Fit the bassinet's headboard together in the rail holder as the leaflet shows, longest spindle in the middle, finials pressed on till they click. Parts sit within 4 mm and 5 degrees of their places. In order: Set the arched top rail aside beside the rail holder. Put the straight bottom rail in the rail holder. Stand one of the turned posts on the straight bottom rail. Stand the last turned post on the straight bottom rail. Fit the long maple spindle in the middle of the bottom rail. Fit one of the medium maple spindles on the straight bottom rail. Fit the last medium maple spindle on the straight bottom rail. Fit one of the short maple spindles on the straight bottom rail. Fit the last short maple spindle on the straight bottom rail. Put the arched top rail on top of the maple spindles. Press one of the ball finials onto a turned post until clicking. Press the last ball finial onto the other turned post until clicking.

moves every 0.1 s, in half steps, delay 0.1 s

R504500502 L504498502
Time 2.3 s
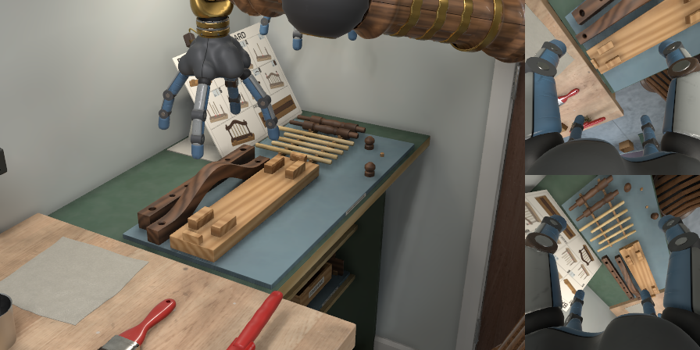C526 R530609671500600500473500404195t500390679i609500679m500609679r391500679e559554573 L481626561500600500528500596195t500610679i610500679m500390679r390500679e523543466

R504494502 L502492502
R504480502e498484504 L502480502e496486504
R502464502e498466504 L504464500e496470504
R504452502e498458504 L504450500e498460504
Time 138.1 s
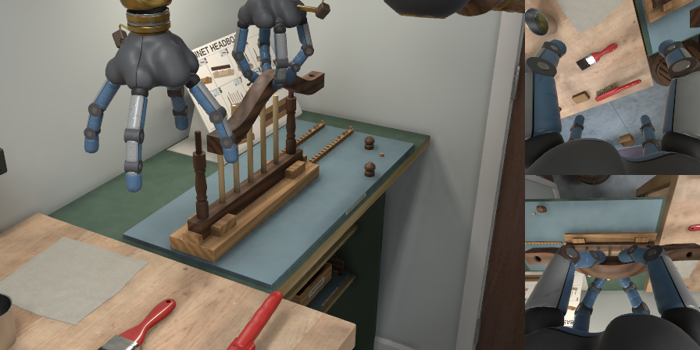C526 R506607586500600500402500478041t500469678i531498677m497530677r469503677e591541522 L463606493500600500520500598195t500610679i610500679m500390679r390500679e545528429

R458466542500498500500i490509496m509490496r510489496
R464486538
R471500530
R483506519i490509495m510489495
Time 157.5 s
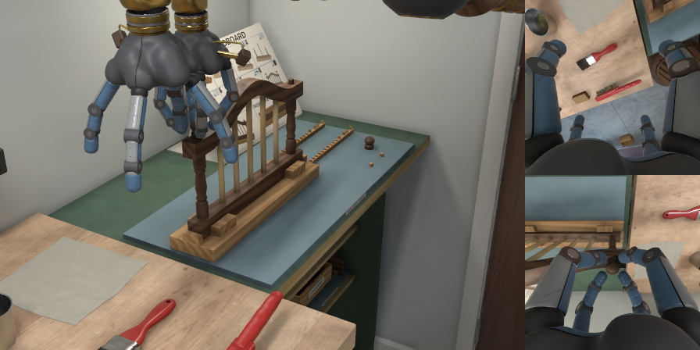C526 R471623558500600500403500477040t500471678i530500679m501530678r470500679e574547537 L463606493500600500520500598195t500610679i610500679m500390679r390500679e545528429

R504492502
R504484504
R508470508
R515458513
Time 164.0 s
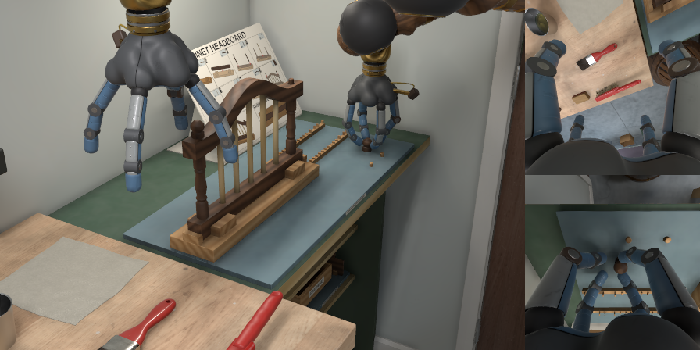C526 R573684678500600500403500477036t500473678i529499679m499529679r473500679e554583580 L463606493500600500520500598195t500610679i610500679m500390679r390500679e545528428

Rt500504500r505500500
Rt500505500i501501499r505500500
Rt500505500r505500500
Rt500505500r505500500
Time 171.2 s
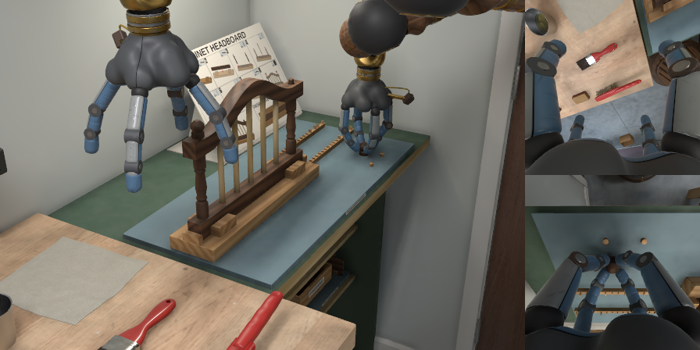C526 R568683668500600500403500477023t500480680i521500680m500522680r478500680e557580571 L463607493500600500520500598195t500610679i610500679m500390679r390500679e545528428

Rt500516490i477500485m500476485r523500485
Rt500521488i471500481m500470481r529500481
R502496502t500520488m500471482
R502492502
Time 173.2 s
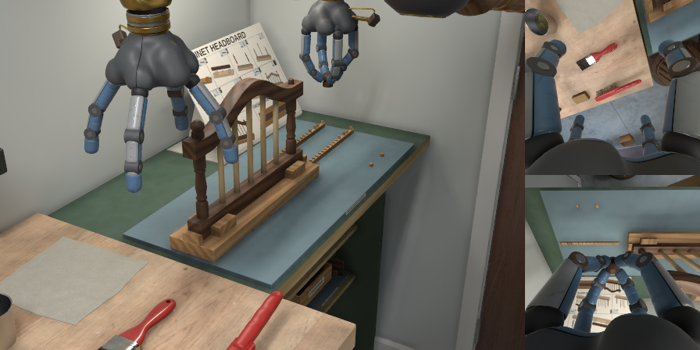C526 R540629651500600500403500477019t500481678i519500678m500520679r480500679e564542551 L463607493500600500520500598195t500610679i610500679m500390679r390500679e545528428

R432454458
R432464459
R440476465
R452484470
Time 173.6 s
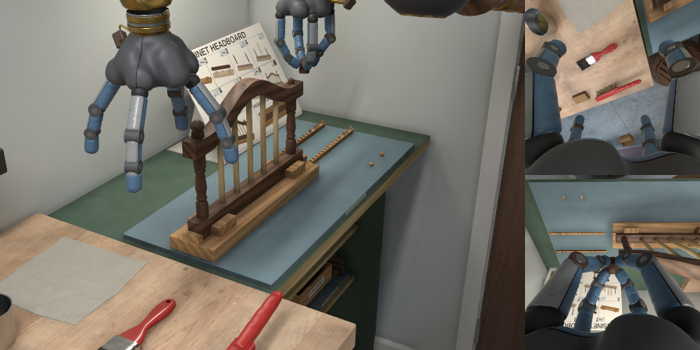C526 R525618642500600500403501477019t500481678i519500678m500520679r480500679e567537547 L463607493500600500520500598195t500610679i610500679m500390679r390500679e545528428

R467490480
R481494489
R492496494
hold
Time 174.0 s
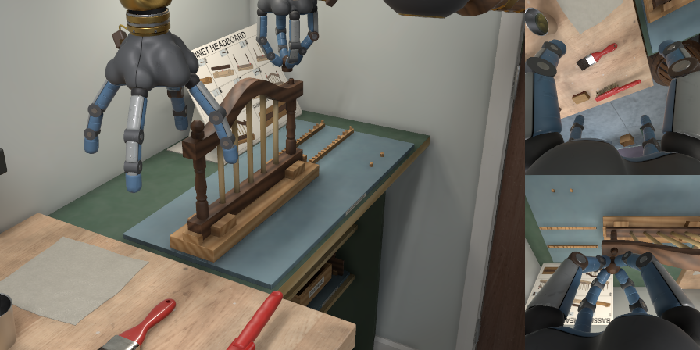C526 R516616637501600500403501477019t500481678i519500678m500520679r480500679e568536546 L463607493500600500520500598195t500610679i610500679m500390679r390500679e545528428

hold
hold
hold
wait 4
R512506499
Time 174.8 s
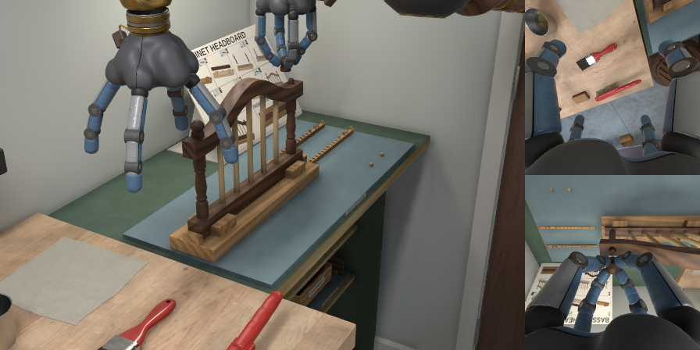C526 R516615636500600500403500477019t500481678i519500678m500520679r480500679e568536546 L463607493500600500520500598195t500610679i610500679m500390679r390500679e545528428

R518512495
R520516493
R516518493
R510518497
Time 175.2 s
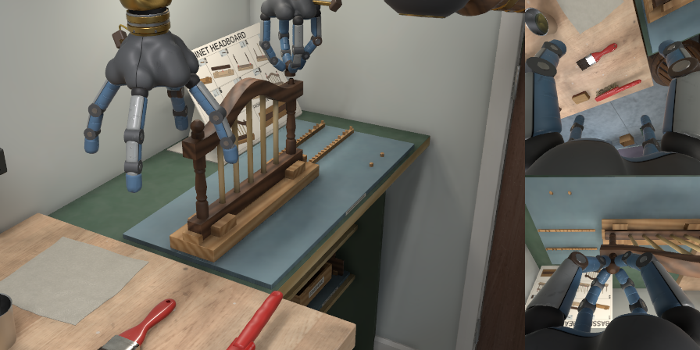C526 R519618635500600500403500477019t500481678i519500678m500520679r480500679e569537544 L463607493500600500520500598195t500610679i610500679m500390679r390500679e545528428

R506518502e494522504
R504520504
R502522502
R502518502
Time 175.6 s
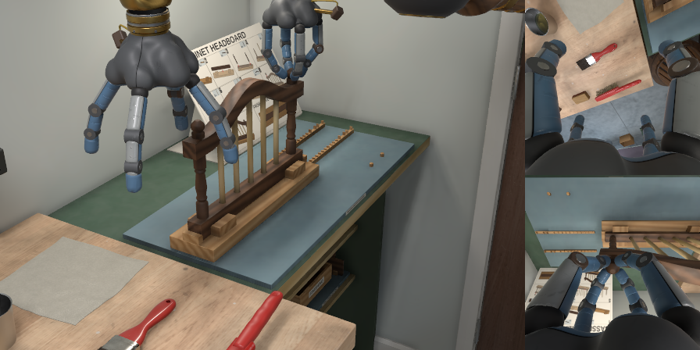C526 R519623635500600500403500477019t500482678i519500678m500520678r480500678e569541544 L463607493500600500520500598195t500610679i610500679m500390679r390500679e545528428

R504522502
hold
hold
hold
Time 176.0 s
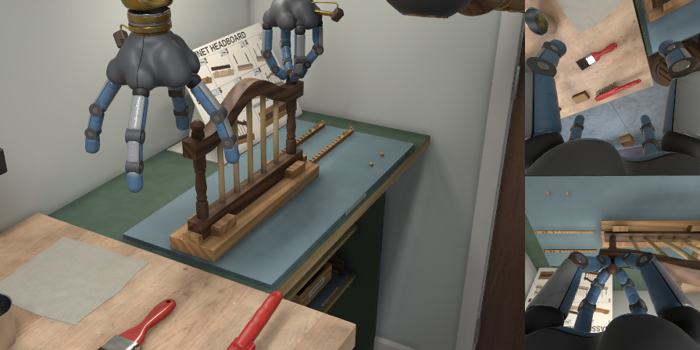C526 R519623635499600500403499477019t500482678i519500678m500520678r480500678e569541544 L463606493500600500520500598195t500610679i610500679m500390679r390500679e545528429

R504510502
R504502502
R504492502
R504486502
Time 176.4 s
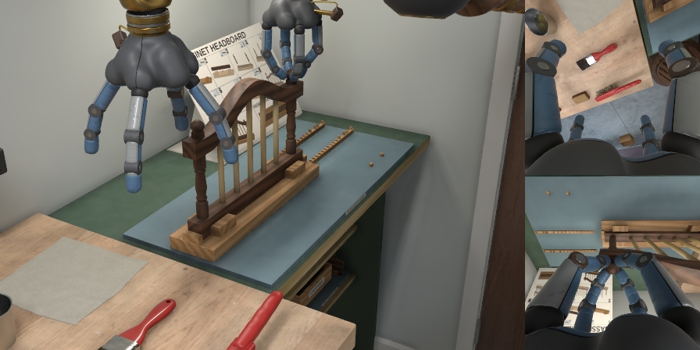C526 R519623635500600500403500477019t500481678i519500678m500520678r480500678e569541544 L463607493500600500520500598195t500610679i610500679m500390679r390500679e545529429

R504484502
hold
hold
R504498502
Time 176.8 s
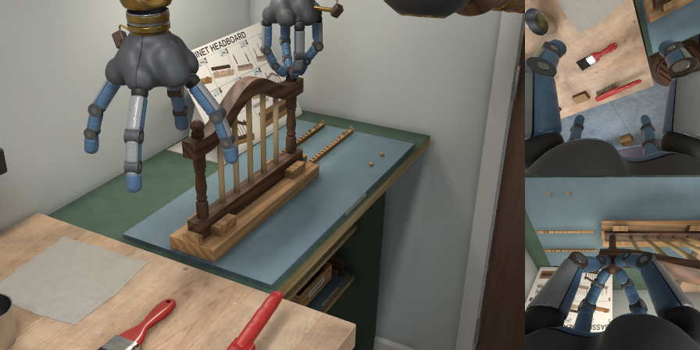C526 R519621634500600500403500477019t500481678i519500678m500520678r480500678e569540544 L463606493500600500520500598195t500610679i610500679m500390679r390500679e545528428

hold
R504502502
R504504502
R502506502
R502506502
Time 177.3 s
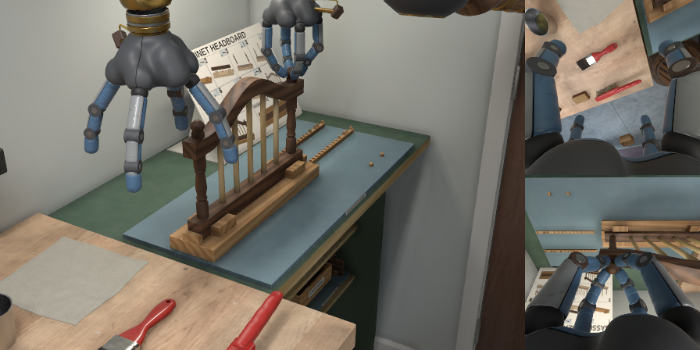C526 R519622635500600500403500477019t500481678i519500678m500520678r480500678e569540543 L463606493500600500520500598195t500610679i610500679m500390679r390500679e545528428

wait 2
Rt500515491i479500487m500478487r521500487
Rt500505497i492500496m500492496r508500496
Rt500499500i501500500m500501500r499500500
Rt500499500i501500500m500501500r499500500
Rt500499500i501500500m500502500r499500500
Rt500498499i502500499r498500499
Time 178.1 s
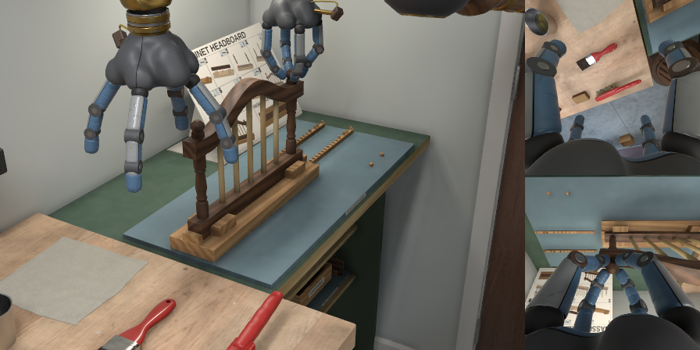C526 R519623635500600500403500477024t500479679i521500679m500523679r478500679e569540544 L463606493500600500520500598195t500610679i610500679m500390679r390500679e545528428

Rt500494499i506500499m500505499r495500499
Rt500490500i510500500m500509500r490500500
Rt500492500i508500500m500507500r493500500
Rt500496501i505500501r496500501
hold
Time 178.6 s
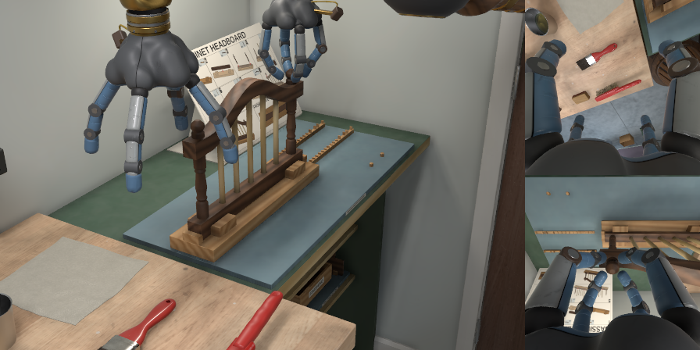C526 R519623635500600500403500477040t500470678i529500678m500530679r470500678e569541544 L463607493500600500520500598195t500610679i610500679m500390679r390500679e545528428

R504494502
R504484502
R508470500
R516460497
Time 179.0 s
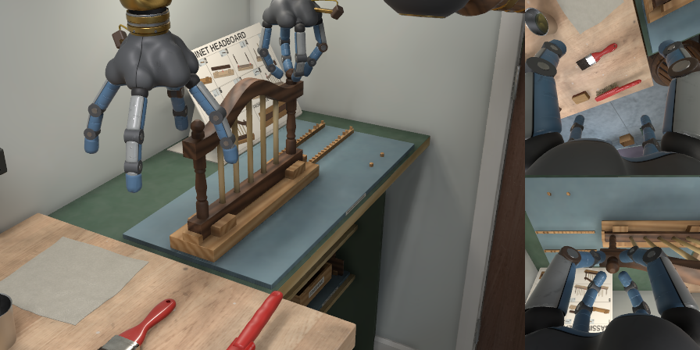C526 R519621635500600500403500477042t500469679i531500679m500531679r469500679e569540544 L463607493500600500520500598195t500610679i610500679m500390679r390500679e545528428

R534450494
R550444489
R567448486
R579460482
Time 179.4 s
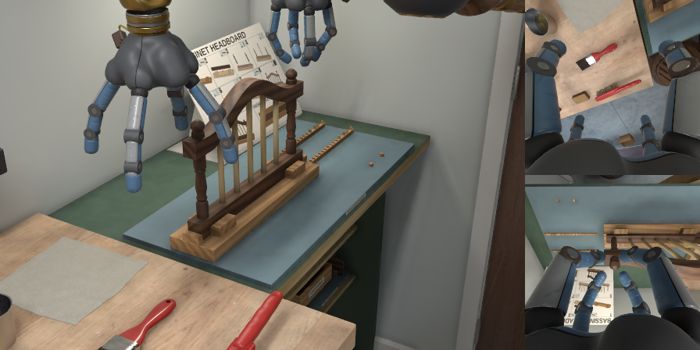C526 R525611633499600500403499477042t500469679i531500679m500531679r469500679e573533540 L463607493500600500520500598195t500610679i610500679m500390679r390500679e545528428

R587472479
R587484479
R575492484
R558496489
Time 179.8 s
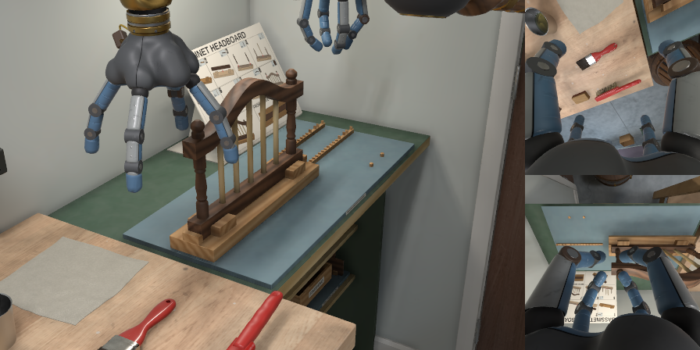C526 R543604628499600500403499477042t500469679i531500679m500531679r469500679e583528532 L463606493500600500520500598195t500610679i610500679m500390679r390500679e545528428

R538498494
R522500497
R512500499
hold
